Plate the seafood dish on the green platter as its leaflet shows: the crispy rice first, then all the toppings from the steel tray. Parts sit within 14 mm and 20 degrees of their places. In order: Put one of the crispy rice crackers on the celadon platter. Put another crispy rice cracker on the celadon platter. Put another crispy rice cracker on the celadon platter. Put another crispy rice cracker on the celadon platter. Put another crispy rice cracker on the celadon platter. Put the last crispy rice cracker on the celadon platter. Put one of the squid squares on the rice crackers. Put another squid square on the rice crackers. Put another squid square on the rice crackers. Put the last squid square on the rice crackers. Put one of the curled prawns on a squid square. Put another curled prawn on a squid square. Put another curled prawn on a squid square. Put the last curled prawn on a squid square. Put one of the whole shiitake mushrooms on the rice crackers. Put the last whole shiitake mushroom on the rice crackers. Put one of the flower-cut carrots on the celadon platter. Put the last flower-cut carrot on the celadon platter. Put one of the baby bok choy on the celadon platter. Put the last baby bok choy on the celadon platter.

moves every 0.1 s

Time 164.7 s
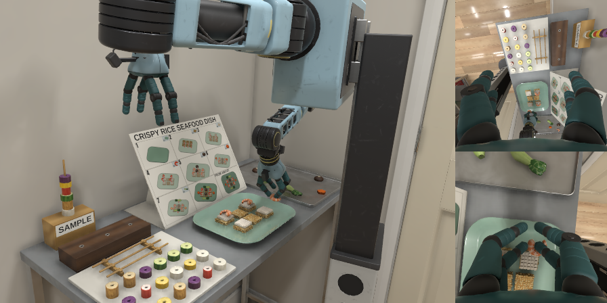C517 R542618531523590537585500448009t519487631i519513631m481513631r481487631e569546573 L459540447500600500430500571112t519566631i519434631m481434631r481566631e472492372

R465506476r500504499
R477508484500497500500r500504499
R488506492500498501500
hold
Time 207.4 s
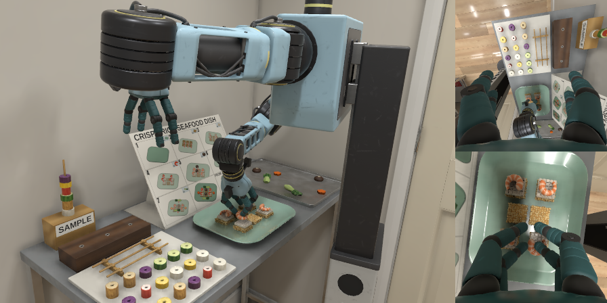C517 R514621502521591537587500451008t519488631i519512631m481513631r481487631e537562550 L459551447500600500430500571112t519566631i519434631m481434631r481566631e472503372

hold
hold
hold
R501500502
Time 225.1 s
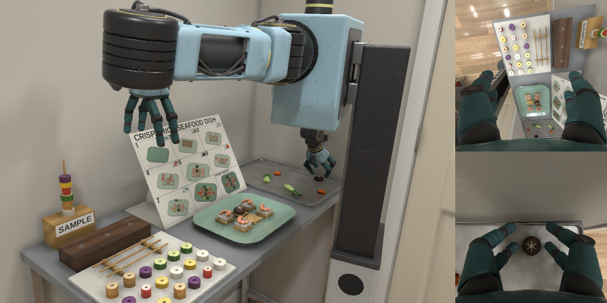C517 R599626606535583544579500438045t519470631i519530631m481531631r481470631e598507590 L459551447500600500430500571112t519566631i519434631m481434631r481566631e472503372

R501512499t500505500i500495500m500495500r500505500
R501509499
R501506500t500505500i500495500m500495500
Rt500504500i500495500m500495500r500504500
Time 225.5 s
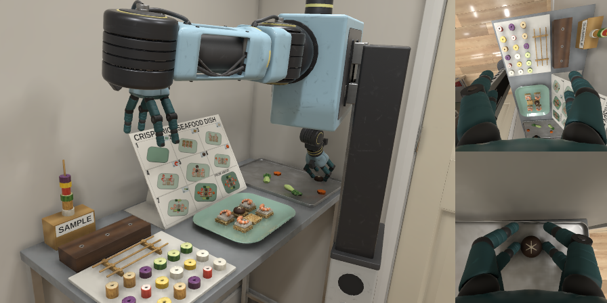C517 R599630606535583544579500438036t519474631i519526631m481527631r481474631e597511591 L459551447500600500430500571112t519566631i519434631m481434631r481566631e472503372

Rt500503499i500497499
R500501499t500506498i500492498m500491498r500509498
R500500500i500492498m500490498r500509498
R500495500t500504499
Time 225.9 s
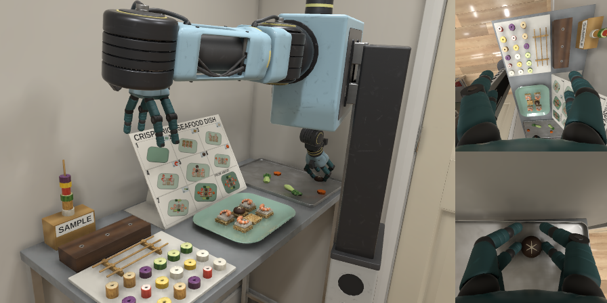C517 R599630606535583544579500438025t519479630i519521630m481525631r481476631e597511591 L459551447500600500430500571112t519566631i519434631m481434631r481566631e472503372

R500490500
R501484499t500496502i500505502m500498501r500501501
R501482499r500502501
R501486499m500497500
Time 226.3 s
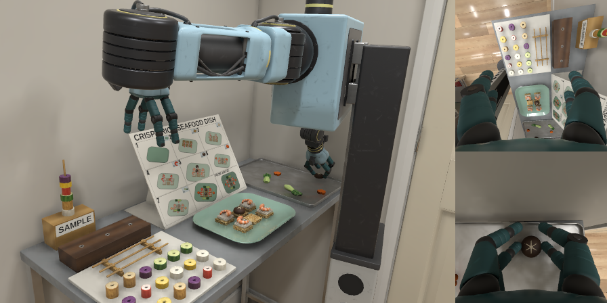C517 R599626606535583544579500438025t519479631i519520630m481525632r481475631e598507590 L459551447500600500430500571112t519566631i519434631m481434631r481566631e472503372

hold
Rr500504499
Rm500496499
hold
R500498498m500495499r500505499
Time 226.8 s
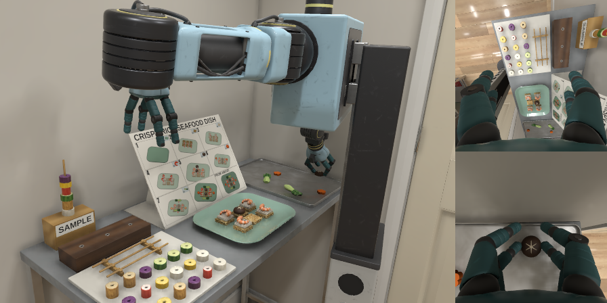C517 R599624606535583544579500438028t519477631i519522631m481524632r481476632e598505590 L459551447500600500430500571112t519566631i519434631m481434631r481566631e472503372

R499489496500502500500
R495480492500504500500e507486496
R484476478500507500500m500494498
R470479461500510500500r500506498
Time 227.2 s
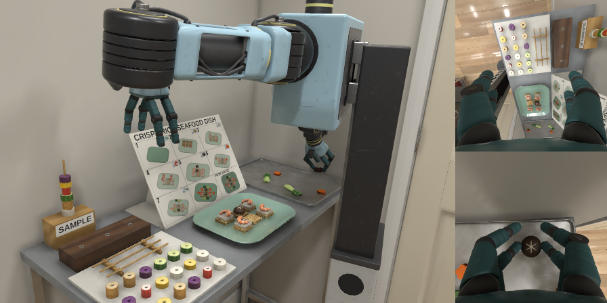C517 R595618602537583542575500434028t519477631i519522631m481524631r481476632e600501589 L459551447500600500430500571112t519566631i519434631m481434631r481566631e472503372

R459486447500514500500m500494498
R453493440500517500500m500494498
R451498437500519500500r500506498
R451501436500520499500r500507498
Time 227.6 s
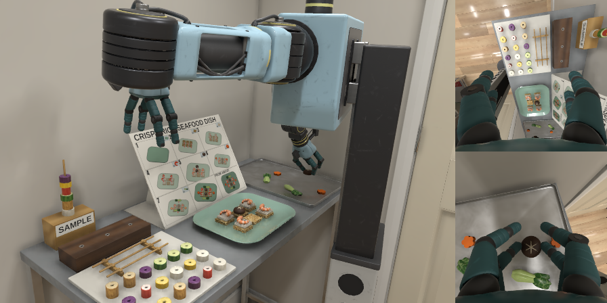C517 R581616582544583534561500421029t519477631i519522631m481524631r481476631e596509591 L459551447500600500430500571112t519566631i519434631m481434631r481566631e472503372

R450501435500520499500m500493499
R449501435500520500500
R449500435500520500500
R450500435500520500500m500493498
